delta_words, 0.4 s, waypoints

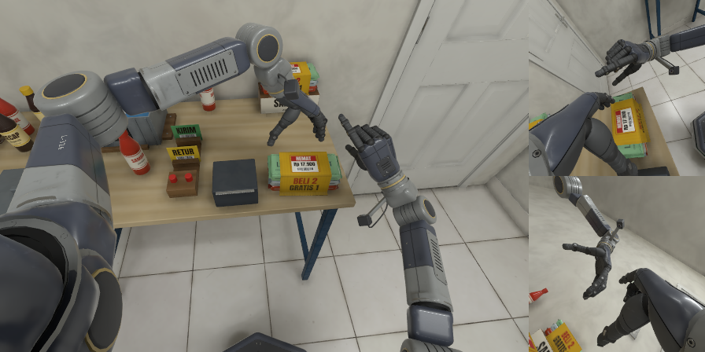R 198 418 466, -41 6 91, -38 -92 -12, 72, tips 15 -12 123, 15 105 124, 6 44 74, -10 40 66, -21 39 59. L 78 426 455, -11 98 -16, -93 -16 -32, 96, tips 15 19 119, 21 -113 120, 4 -113 121, -12 -114 118, -28 -111 98. Base. Head 18 51. Camera 618, 0 78 63, 100 0 0

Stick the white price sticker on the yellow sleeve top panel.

done
